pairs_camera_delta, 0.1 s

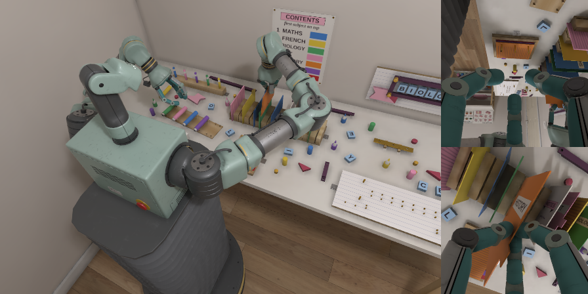R 202 -238 1165, 16 42 89, 88 34 -32, 0, tips 0 -10 146, 6 4 146, -6 4 146. L -158 -193 1121, 62 64 45, -3 -55 83, 29, tips 0 23 147, 19 -11 147, -20 -11 147. Base. Camera 996, -10 -63 -77

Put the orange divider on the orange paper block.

R: position x=-15 y=+30 z=-24 rotation rx=+5.4 ry=-8.7 rz=+6.4 thumb thumb_x=+0 thumb_y=+7 thumb_z=-3 index index_x=-10 index_y=-6 index_z=-6 middle middle_x=+10 middle_y=-5 middle_z=-6 | L: position x=+1 y=+0 z=+0 grip=+1 thumb thumb_x=+0 thumb_y=+0 thumb_z=+0 index index_x=+0 index_y=+0 index_z=+0 middle middle_x=+0 middle_y=+0 middle_z=+0 | base forward=+0 left=+0 turn_left=+0.0
